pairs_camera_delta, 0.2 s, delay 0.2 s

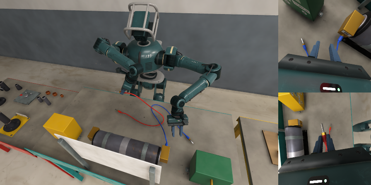R -105 -7 901, -43 55 71, 19 -72 67, 14. L 224 247 840, 7 94 34, -100 7 4, 32. Base. Camera 918, -7 -70 -71

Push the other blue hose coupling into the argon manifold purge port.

R: position x=+0 y=+0 z=+0 grip=-14 | L: position x=+62 y=+0 z=+30 rotation rx=-1.0 ry=-11.6 rz=-12.3 | base forward=+0 left=+0 turn_left=+0.0
